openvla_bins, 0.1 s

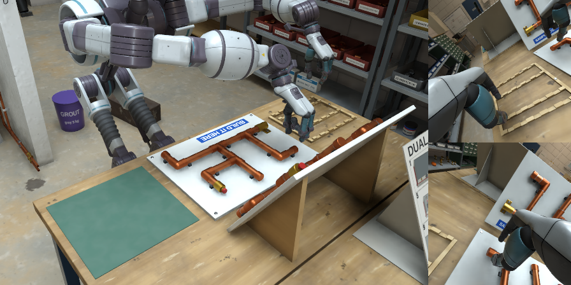R 268 -31 1318, -3 82 57, 62 46 -63, 21, tips 22 30 153, 22 87 155, 9 54 92. L 401 -258 1582, -4 83 56, -66 -45 61, 21, tips 21 -29 153, 23 -87 155, 8 -54 93. Base. Camera 1607, 4 -82 -57

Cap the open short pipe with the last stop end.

115 118 125 128 128 128 44 128 128 128 128 128 128 128 128 128 128 128 128 128 128 128 45 128 128 128 128 128 128 128 128 128 128 128 128
